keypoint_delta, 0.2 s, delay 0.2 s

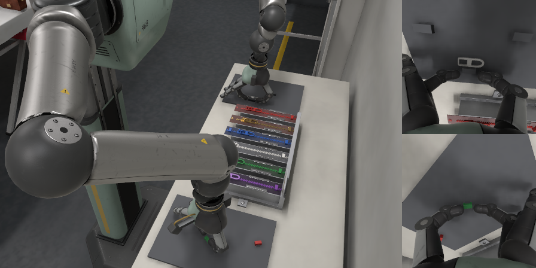R 14 749 451, -2 100 3, -58 -4 82, 16, tips 0 -18 129, 23 103 129, 0 16 131, -23 99 132. L 179 752 1002, -4 100 2, 95 4 -32, 29, tips 0 24 128, 23 -101 131, 0 -23 130, -23 -102 129. Base. Camera 761, 0 67 74, 100 0 0

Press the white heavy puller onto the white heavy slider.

R499500500497499506505499496t500500499i500499501m500496499r500504497 L503501510505499499496499501t500500500i500498498m500500500 B500500500
